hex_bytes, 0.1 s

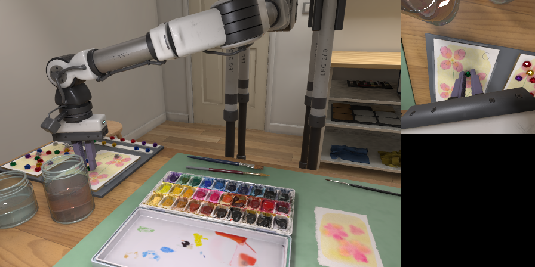R -281 321 614, 1 100 0, -100 1 1, 13. Base. Camera 350, -1 37 93, 100 3 0

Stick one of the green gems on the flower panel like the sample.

8017FE810800800800FFF800800800
